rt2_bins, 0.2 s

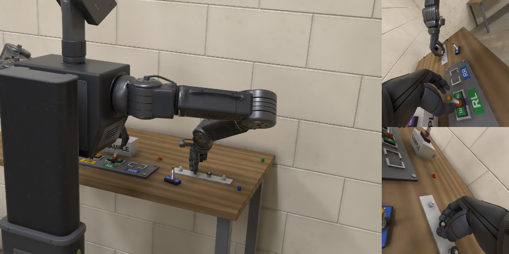R 430 -233 883, 0 0 -100, 86 50 0, 13, tips 12 25 104, 20 49 105, 5 52 106, -8 35 51, -18 34 46. L 377 54 937, 0 0 -100, -34 94 -1, 28, tips 13 -19 105, 20 -60 106, 5 -60 105, -9 -34 55, -18 -33 50. Base. Camera -1072 -769 1567, 89 33 -31, 36 -93 5

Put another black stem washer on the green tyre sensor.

0 128 128 128 128 128 128 254 128 129 128 128 128 128 128 128 128 127 129 127 128 128 128 133 140 148 128 128 135 166 128 128 128 128 128 128 128 128 128 128 128 128 128 128 128 128 128 128
